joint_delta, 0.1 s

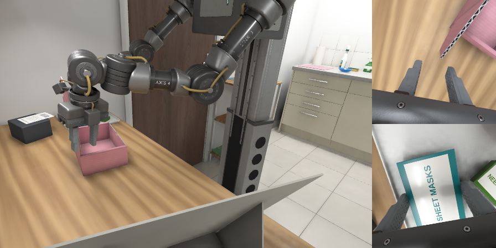R joints 37 7 -6 37 0 -72 75, 623 -356 33, 5 -17 -99, -96 -28 0, 84. L joints 30 -7 -4 74 9 -98 -65, 616 172 163, 12 -9 -99, -89 -46 -6, 40. Torso joints 945. Base. Camera 611 764 468, -42 -82 -40, -90 43 6

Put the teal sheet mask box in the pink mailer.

R455499497642469403465496 L500500501500500500500500 B500500500
